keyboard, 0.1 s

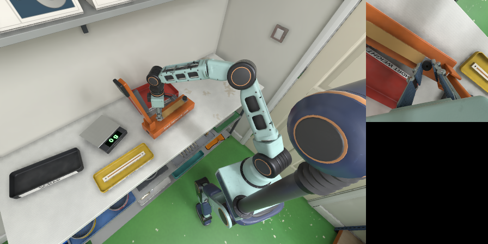R -86 766 568, 0 100 1, 6 1 -100, 29. Base. Camera 873, 5 82 57, 100 -6 0

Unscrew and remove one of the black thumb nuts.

> q12 x4
